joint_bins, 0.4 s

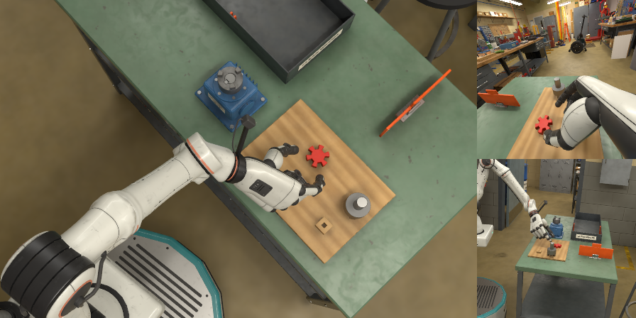R joints 0 13 127 108 -53 20, 635 -171 77, 68 -15 -71, -22 -98 0, 42, tips 21 22 177, 21 110 178, 9 61 106, -14 57 94, -31 55 85. Torso joints 411. Camera 330 -216 1311, 18 14 -97, 61 -79 0

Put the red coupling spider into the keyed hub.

127 131 125 133 124 129 79 128 128 128 128 128 128 128 128 128 128 128 128 128 128 128 128
